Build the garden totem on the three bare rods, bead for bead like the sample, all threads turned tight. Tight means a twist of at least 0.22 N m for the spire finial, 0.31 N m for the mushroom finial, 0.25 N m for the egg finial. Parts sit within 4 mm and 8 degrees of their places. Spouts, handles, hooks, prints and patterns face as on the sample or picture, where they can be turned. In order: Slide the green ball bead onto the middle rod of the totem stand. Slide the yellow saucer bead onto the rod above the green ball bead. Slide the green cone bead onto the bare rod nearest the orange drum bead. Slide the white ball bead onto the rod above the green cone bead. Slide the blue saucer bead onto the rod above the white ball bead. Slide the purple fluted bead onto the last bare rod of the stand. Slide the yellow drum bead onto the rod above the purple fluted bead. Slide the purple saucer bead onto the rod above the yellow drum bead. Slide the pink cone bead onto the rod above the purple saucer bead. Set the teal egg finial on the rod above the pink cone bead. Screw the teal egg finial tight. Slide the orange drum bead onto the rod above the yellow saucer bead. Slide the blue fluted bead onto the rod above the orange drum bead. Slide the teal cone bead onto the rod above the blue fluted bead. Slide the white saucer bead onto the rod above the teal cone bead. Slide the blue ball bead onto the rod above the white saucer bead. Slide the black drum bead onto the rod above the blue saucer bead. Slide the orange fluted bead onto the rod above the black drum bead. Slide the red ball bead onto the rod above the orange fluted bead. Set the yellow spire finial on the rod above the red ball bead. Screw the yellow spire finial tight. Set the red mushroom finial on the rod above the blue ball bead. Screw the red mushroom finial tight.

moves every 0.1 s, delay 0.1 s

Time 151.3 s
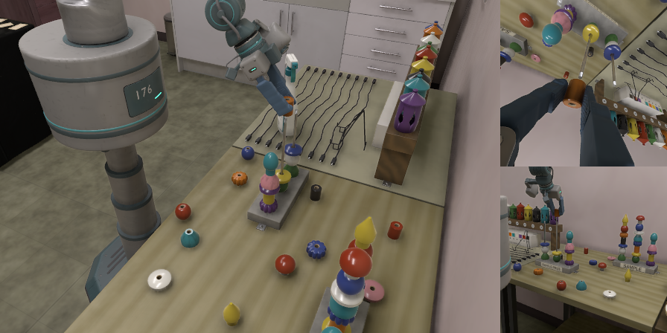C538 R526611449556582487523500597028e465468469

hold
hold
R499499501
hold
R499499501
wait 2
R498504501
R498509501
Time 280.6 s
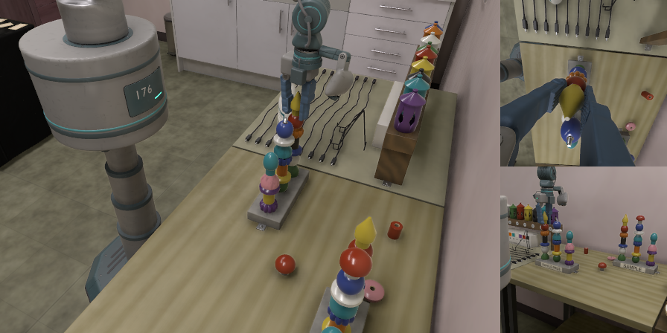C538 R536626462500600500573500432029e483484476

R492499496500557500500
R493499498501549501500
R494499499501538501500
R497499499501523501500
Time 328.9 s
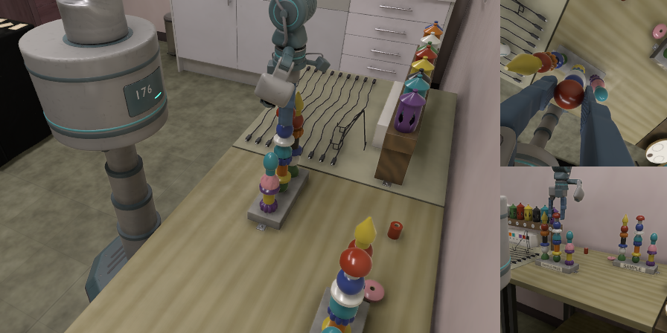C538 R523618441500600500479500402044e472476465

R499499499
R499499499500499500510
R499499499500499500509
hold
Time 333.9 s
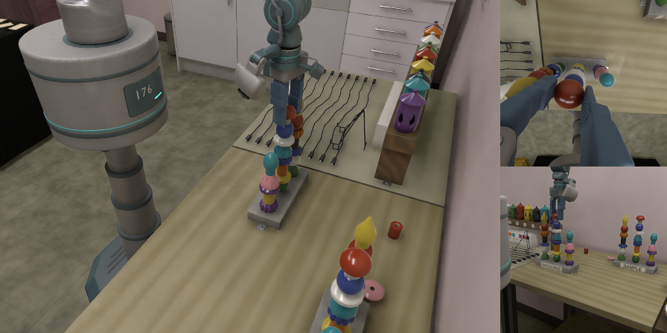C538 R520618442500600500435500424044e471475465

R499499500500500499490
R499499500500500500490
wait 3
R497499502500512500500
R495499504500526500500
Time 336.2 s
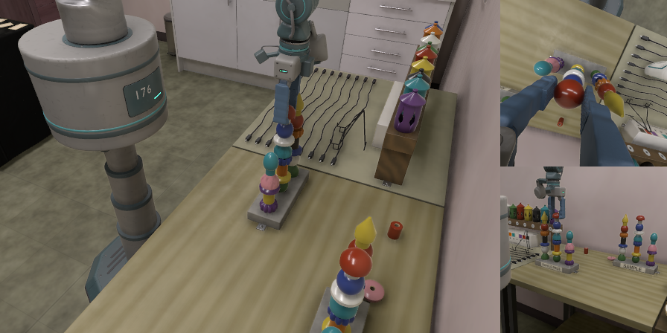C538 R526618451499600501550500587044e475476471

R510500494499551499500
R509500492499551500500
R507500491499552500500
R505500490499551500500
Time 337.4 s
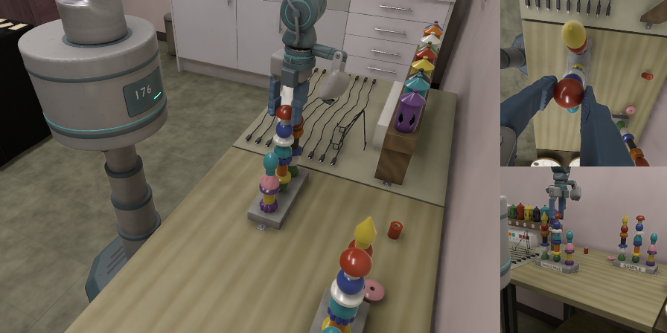C538 R528618443500600500577500436045e475479466

R498499496500531499500
R497498496499530499500
R498498498500520499500
hold
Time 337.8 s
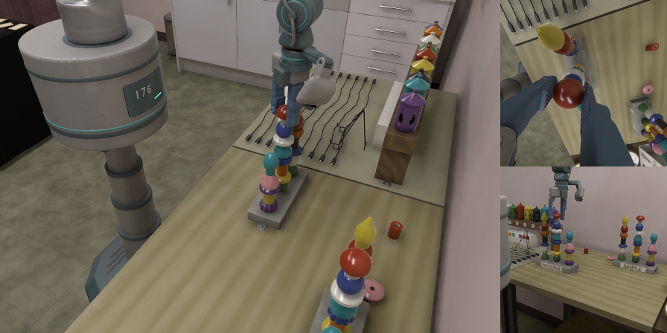C538 R526618441500600500548500412044e474478465

hold
R502498499500504500510
hold
hold
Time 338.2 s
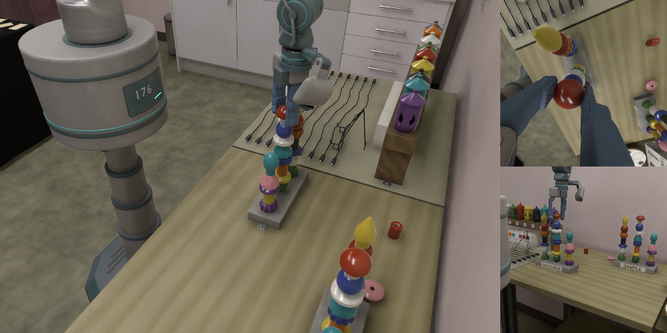C538 R526618441499600500545500411044e474478465

R500498500
hold
hold
hold
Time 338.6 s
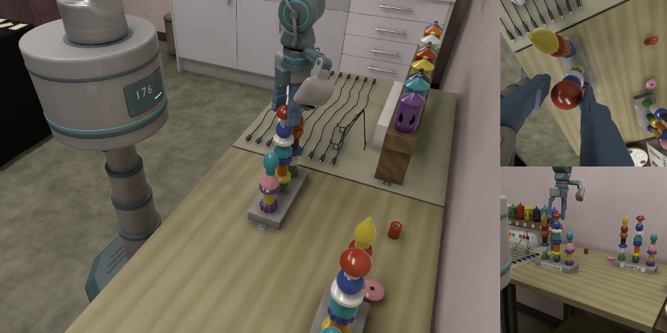C538 R527618441500600500543500410054e474478465

hold
R501499501500490500500
R504499502500478500500
R506499504500467500500
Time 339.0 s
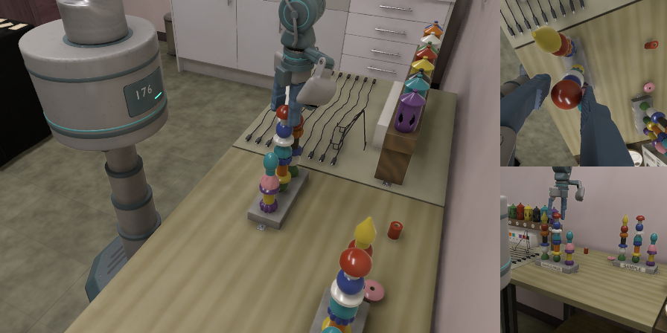C538 R528618441500600500552500415054e474478465

R506499506500460499500
R505498508500457499500
R503498509500457500500
R502499510500457500500
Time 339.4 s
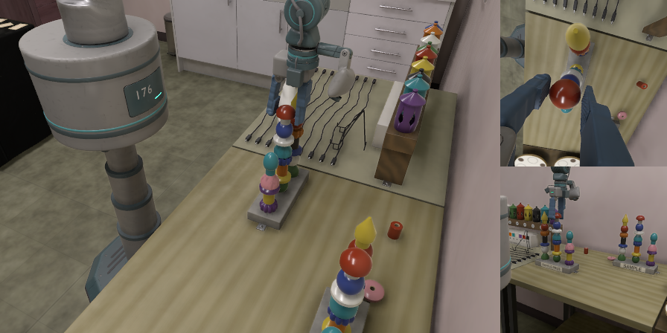C538 R530618444500600500591500458054e476479467

R500499510500458500500
R499499509500463500500
R498498506500472499460
R497498503500485499460
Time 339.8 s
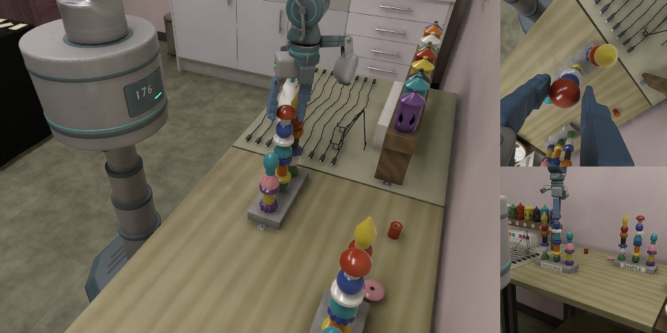C538 R531618448500600500599500516054e476479469

R497499501500495500460
hold
R501499500500501499460
R503499500500501500490
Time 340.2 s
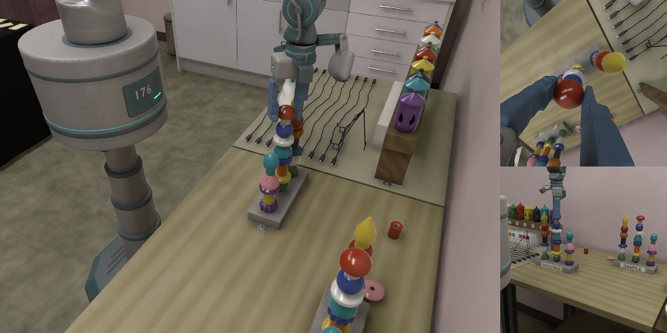C538 R529618448500600500597500524044e476478469

R503499500500501500490
R503499500500501500490
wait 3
R503499498500512500500
R503499496500523500500
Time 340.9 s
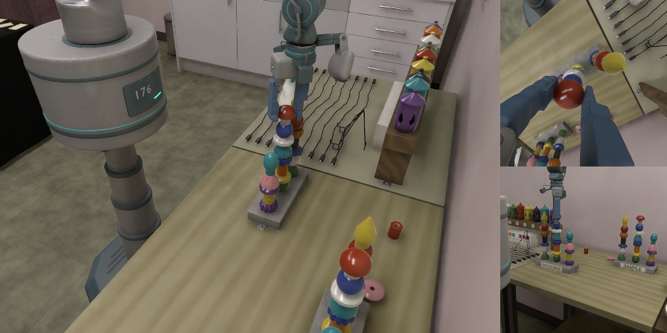C538 R529618448500600500597500523044e476478469

R501499495500529500500
R500499496500529499500
R500500498500521499500
R500499501
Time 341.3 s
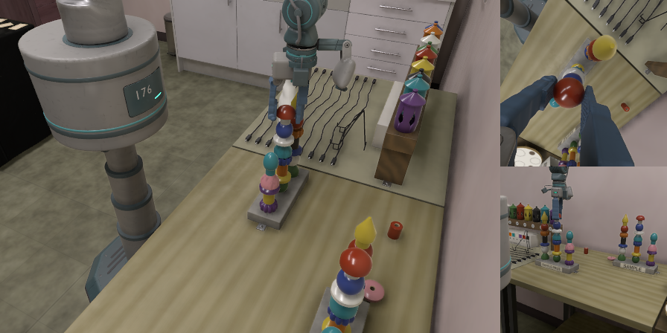C538 R530618445500600500600500491044e476478468

hold
hold
R501499502500505501511
R502499502
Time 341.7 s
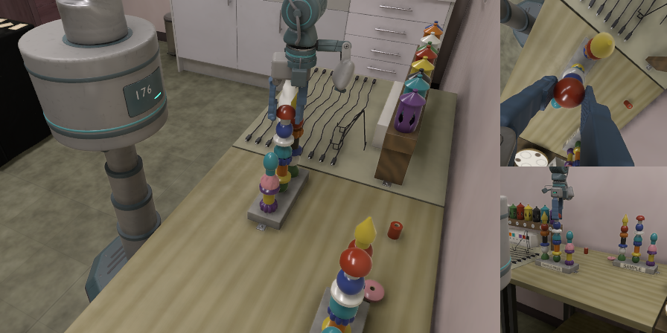C538 R529618445500600500599500488044e476478467

hold
hold
hold
hold
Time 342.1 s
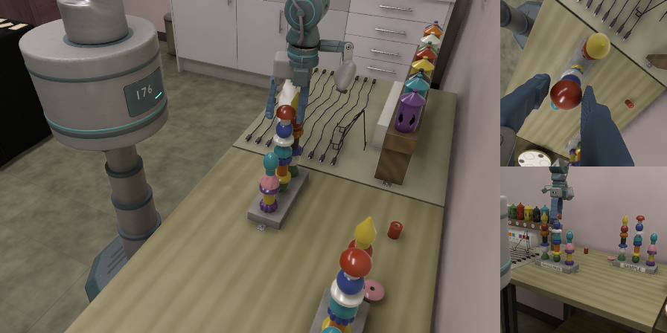C538 R530619446500600500599500484055e476479468

hold
R499490500
R499480500500500499525
R498467501
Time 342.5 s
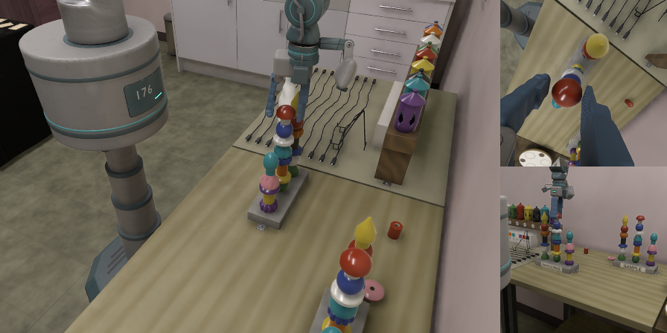C538 R530616446500600500599500484055e475478468

R496459502
R488461505
R476469509
R463480515
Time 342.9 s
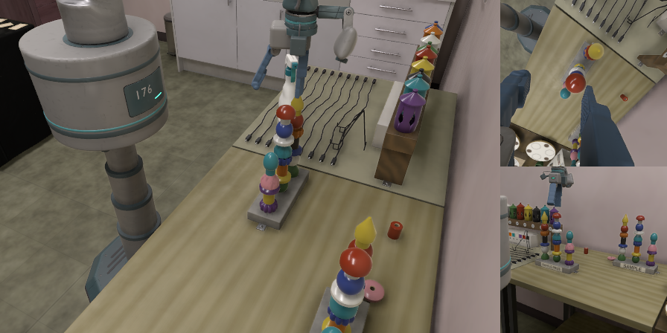C538 R527601447501600500599499484080e467468471

R454489519
R452494520500500501500
R456495518
R467497514
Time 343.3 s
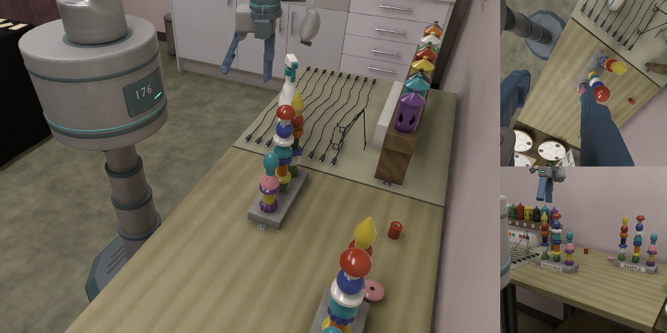C538 R508596455501600500599499484080e454458477

R477498509
R489498505
R496498502
hold
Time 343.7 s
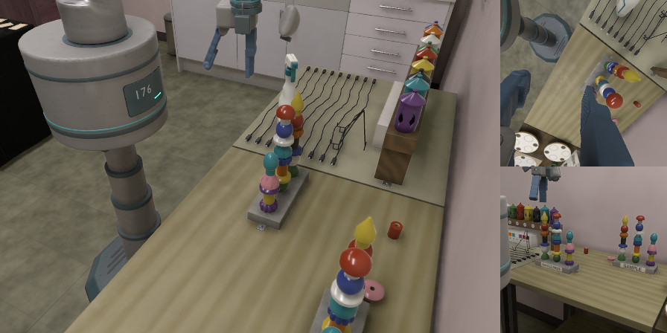C538 R500596458500600500599500484080e449454479

hold
hold
hold
hold
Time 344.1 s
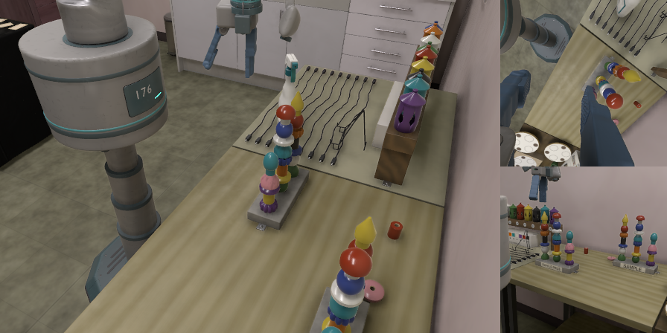C538 R500596458500600500599500484080e449454479

hold
hold
hold
hold
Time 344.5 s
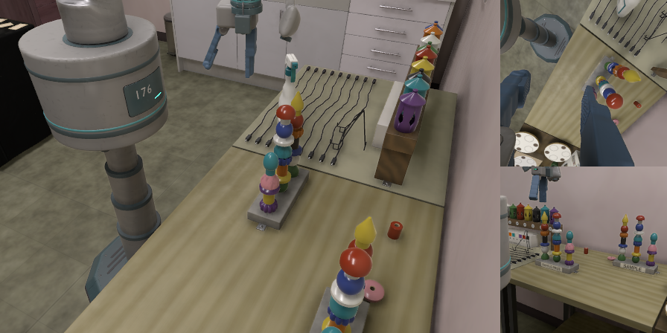C538 R500596458500600500599500484080e449454479

done
